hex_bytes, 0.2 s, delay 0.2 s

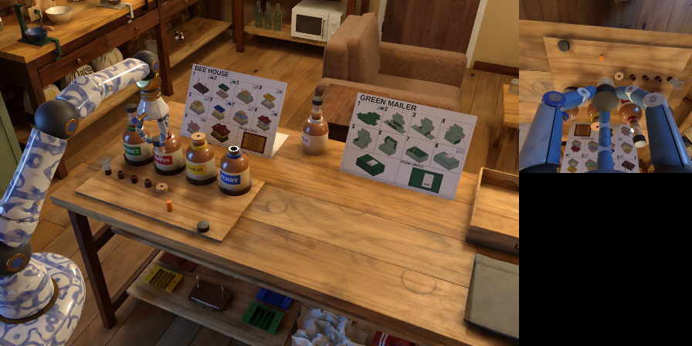R -317 828 1282, 1 100 2, -63 -1 78, 33, tips 0 -24 146, 20 13 146, -23 11 147. Base. Camera 1118, 0 60 80, 100 0 0

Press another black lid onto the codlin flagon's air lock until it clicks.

7FE7FE8017FF8007EEE00800800800800800800800800800800800800
